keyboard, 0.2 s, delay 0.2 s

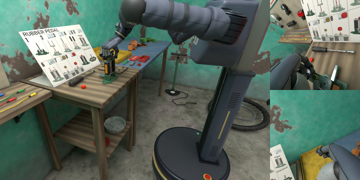R -6 101 1181, -74 57 -36, -48 -7 88, 96, tips 15 -12 123, 21 106 124, 4 106 125, -13 107 122, -28 104 102. L -134 273 839, -1 100 1, 89 0 45, 7, tips 18 -31 107, 18 -63 108, 6 -43 74, -10 -40 64, -21 -39 58. Base. Camera 1190, 1 48 88, 100 -3 0

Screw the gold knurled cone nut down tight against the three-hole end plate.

L> d1 f1 q1 x1
